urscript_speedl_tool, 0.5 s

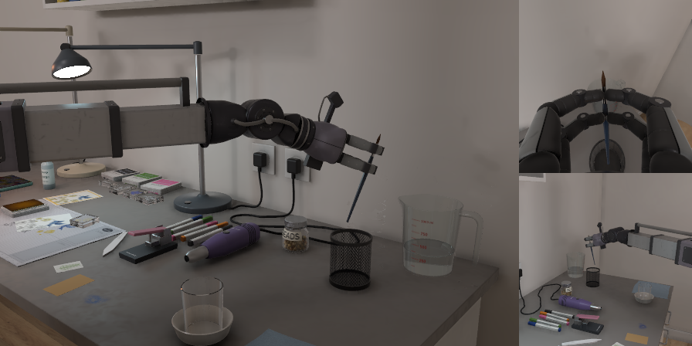R 217 225 993, 89 36 30, 32 0 -95, 0, tips 19 -9 130, 18 7 130, -18 9 130, -18 -9 130. Camera 474, 0 25 97, 100 1 0

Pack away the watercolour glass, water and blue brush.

speedl(in_tool([-0.103, 0.000, 0.039, 0.00, -0.04, 0.00]), a=5)
rq_move(255)
set_thumb([0.000, 0.000, 0.000])
set_index([0.000, 0.000, 0.000])
set_middle([0.000, 0.000, 0.000])
set_ring([0.000, 0.000, 0.000])
